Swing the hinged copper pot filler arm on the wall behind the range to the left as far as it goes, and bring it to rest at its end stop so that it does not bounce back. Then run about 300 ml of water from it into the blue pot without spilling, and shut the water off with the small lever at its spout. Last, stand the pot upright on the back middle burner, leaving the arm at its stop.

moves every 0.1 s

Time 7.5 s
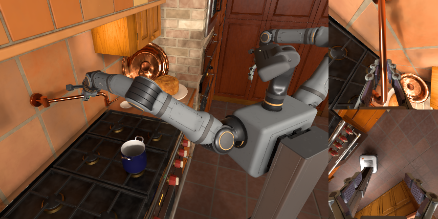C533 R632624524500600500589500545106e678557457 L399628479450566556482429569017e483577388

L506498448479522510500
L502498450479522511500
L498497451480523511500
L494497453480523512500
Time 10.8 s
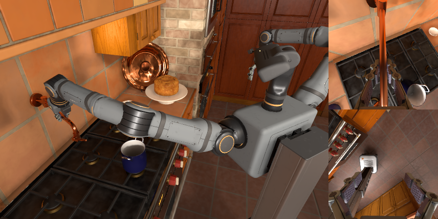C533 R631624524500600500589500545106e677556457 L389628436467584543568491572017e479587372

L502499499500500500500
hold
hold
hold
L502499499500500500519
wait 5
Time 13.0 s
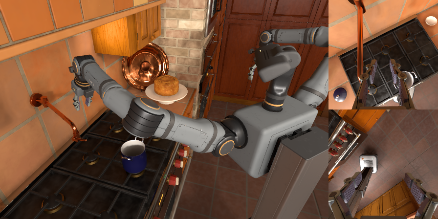C533 R631624524500600500589500545106e677556457 L414618444468590531570501571036e485580365

L567551526488501492500
L565559520490501491500
L563563515491501490500
L564565512492501490500
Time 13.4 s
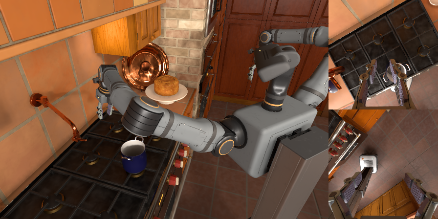C533 R631623524500600500589500545106e677556457 L433636450476595520571503570036e485580366

L564565510493501491500
L566564508494502491500
L567562505494502492500
L567558503496503493500
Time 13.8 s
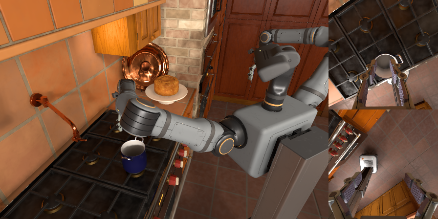C533 R631624524500600500589500545106e677556457 L453656454484598514572502569036e482583368

L565553500497504495500
L558544499498504496500
L548535498499504497500
L533522498
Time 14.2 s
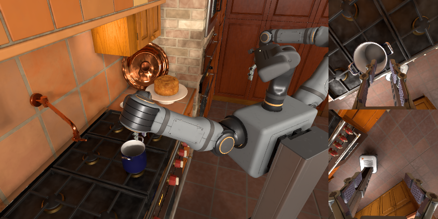C533 R631624524500600500589500545106e677556457 L469669454487599512575502566036e482582372

L519512498
hold
hold
hold
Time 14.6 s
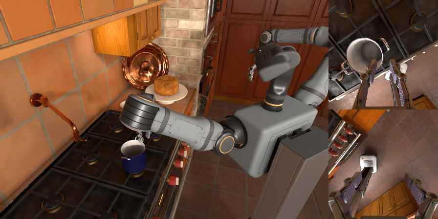C533 R631624524500600500589500545106e677556457 L473672454489599512576501565036e482582373

hold
L500510501
L499522503
L497537504
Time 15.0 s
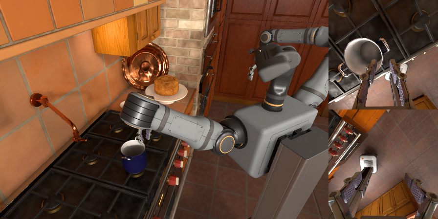C533 R631623524500600500589500545106e677556457 L473674454489599512576500565036e482581375

L496545505500500500491
L496541505
L497532503
L499519501
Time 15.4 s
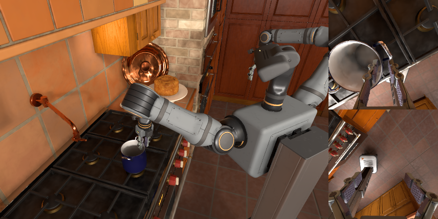C533 R631624524500600500589500545106e677556457 L471688456489599512576501565027e481580386

hold
L501502499
L501500499501500500473
L500499499
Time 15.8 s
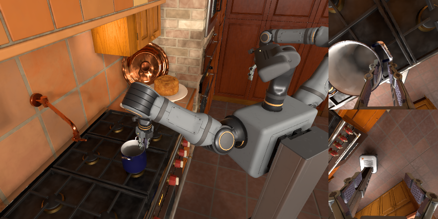C533 R631624524500600500589500545106e677556457 L471690456489599512576500565017e481580388

hold
hold
hold
hold
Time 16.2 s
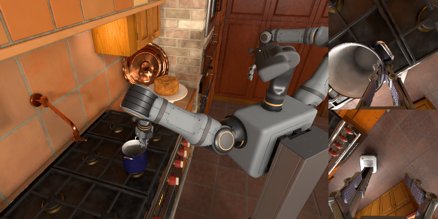C533 R631624524500600500589500545106e677556457 L471690457490599513576499565005e480581387

L501497498
L501490498
L501482498
L501475499
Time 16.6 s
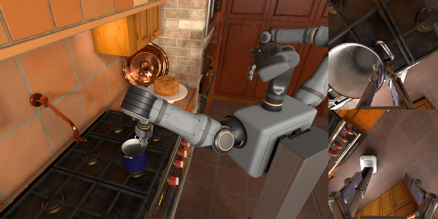C533 R631624524500600500589500545106e677556457 L471687457490599513576499565005e480581385

L502475498
L502479498
hold
hold
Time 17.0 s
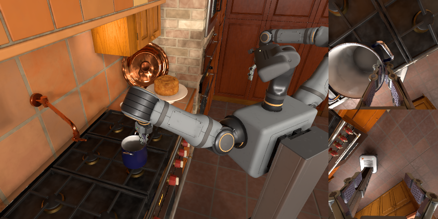C533 R631624524500600500589500545106e677556457 L472682456490599513576499565005e481580382

hold
L500497499499500501500
hold
hold
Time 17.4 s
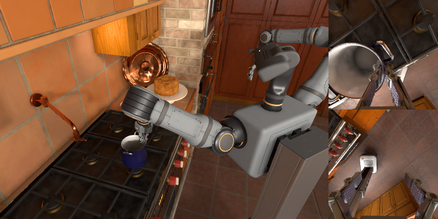C533 R631624524500600500589500545106e677556457 L471682457490599513576499565005e481580382

hold
L491497495499497501500
L479497491499494501500
L461497485499489501500
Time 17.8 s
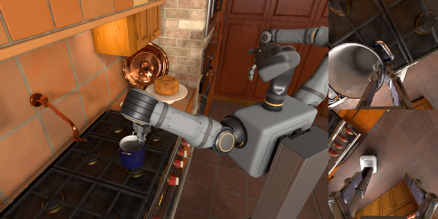C533 R631624524500600500589500545106e677556457 L468682456489599512573500568005e481581381

L447498479499486501500
L438500475500483501500
L432503473500482501500
L430504472499481501500
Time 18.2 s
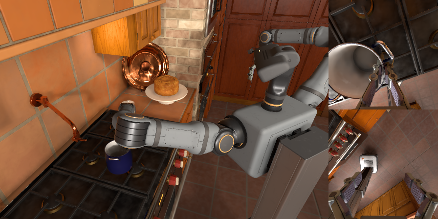C533 R631623524500600500589500545106e678557457 L448683449488599511561499580005e476595370

L430505472499481501500
L431503472499481502500
L434502474499482502500
L443504477499485502500
